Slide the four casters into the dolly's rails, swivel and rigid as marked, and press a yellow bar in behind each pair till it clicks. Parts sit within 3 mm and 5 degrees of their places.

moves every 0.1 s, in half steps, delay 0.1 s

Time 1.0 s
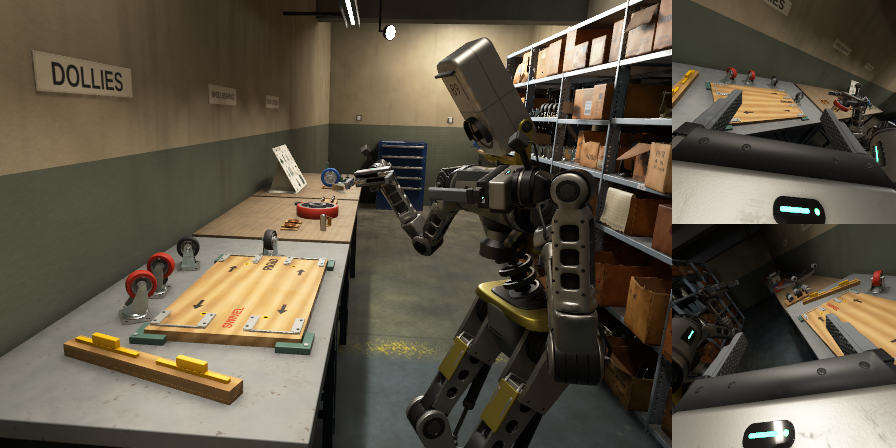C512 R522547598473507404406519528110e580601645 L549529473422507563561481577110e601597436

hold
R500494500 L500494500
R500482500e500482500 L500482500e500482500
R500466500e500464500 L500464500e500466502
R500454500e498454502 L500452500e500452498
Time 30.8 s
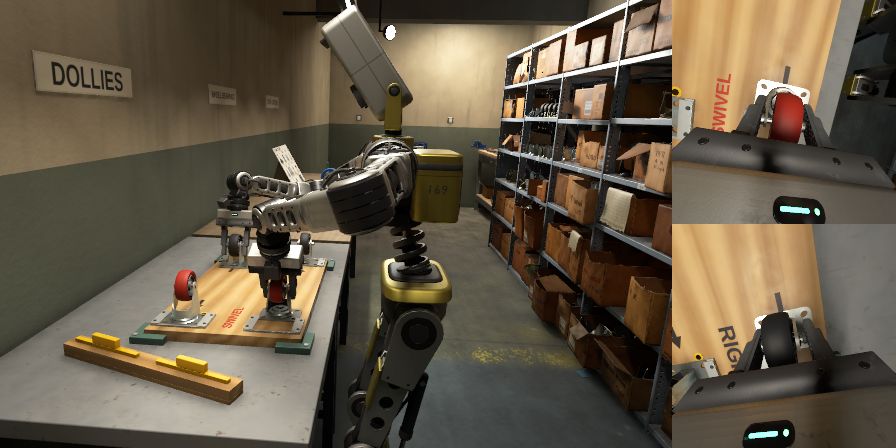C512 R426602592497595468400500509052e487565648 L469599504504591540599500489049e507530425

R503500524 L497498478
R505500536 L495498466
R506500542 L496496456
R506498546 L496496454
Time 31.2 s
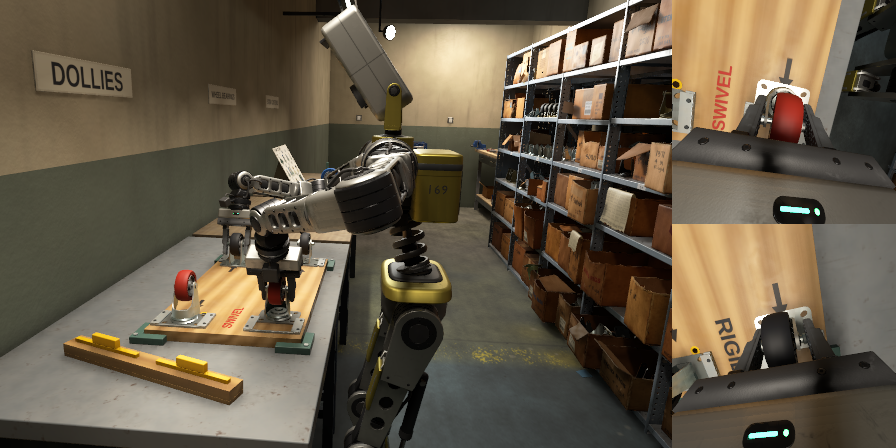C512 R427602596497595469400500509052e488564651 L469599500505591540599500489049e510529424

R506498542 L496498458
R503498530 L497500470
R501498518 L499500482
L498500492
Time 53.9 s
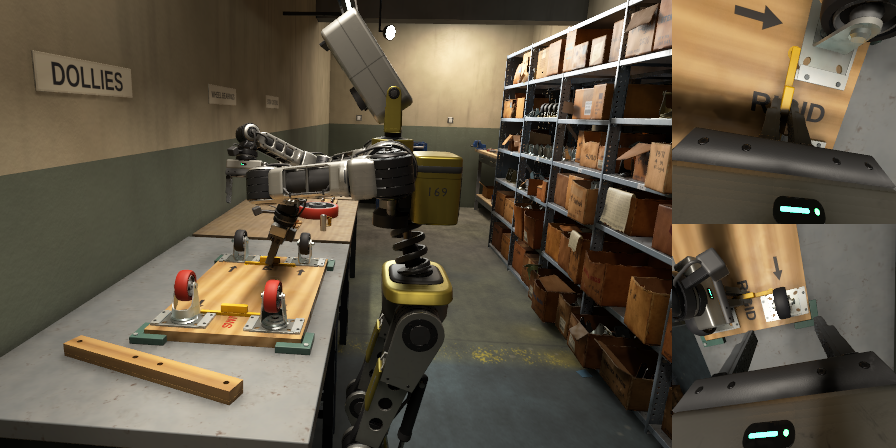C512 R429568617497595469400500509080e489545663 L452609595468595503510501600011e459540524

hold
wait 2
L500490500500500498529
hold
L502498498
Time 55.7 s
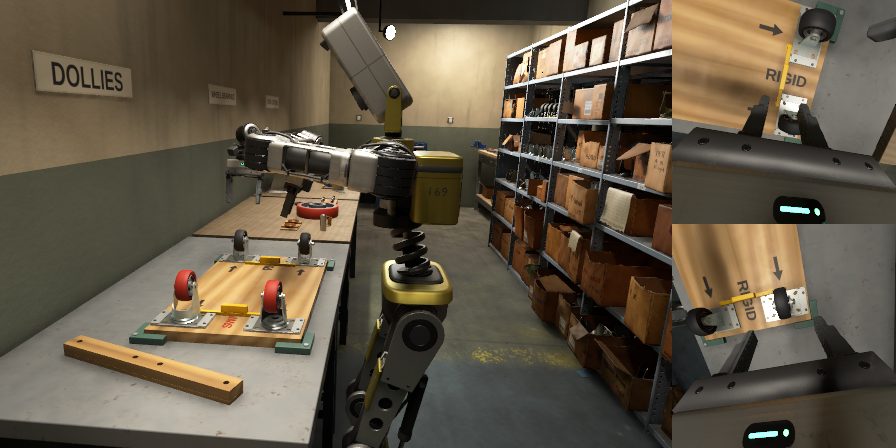C512 R429568617497595469400500509080e489545663 L464570594469595503510500600040e458521524

hold
hold
hold
hold
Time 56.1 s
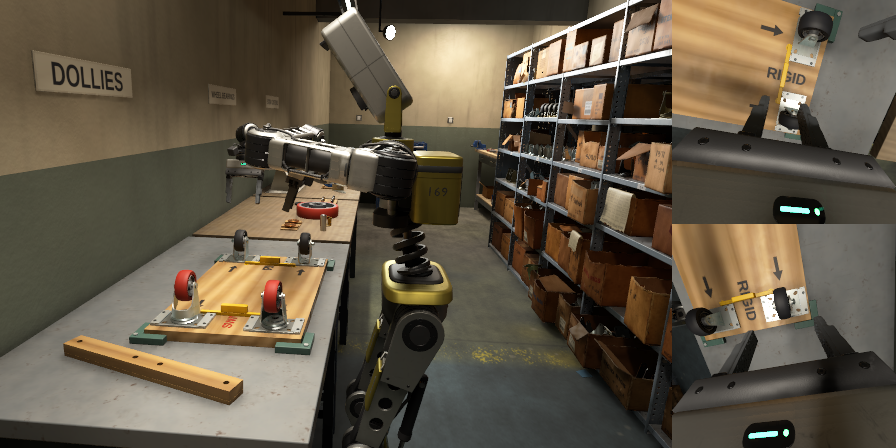C512 R429568617497595469400500509080e489545663 L465567594469595503510500600040e458519524

L500500500
hold
hold
hold
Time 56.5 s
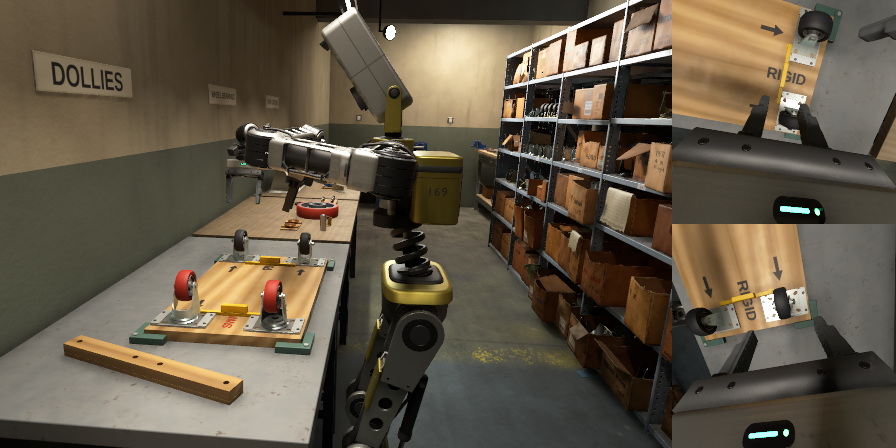C512 R429568617497595469400500509080e489545663 L465567594469595503510500600040e458519524

hold
hold
hold
hold
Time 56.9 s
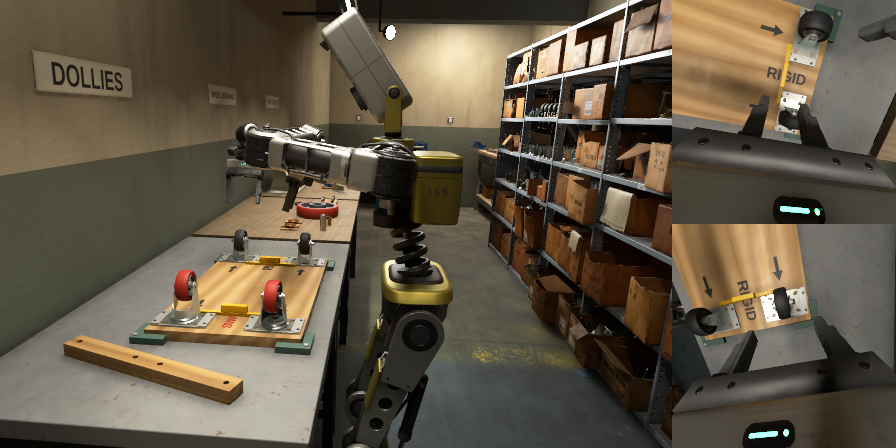C512 R429568617497595469400500509080e489545663 L465567594469595503510500600040e458519524

done
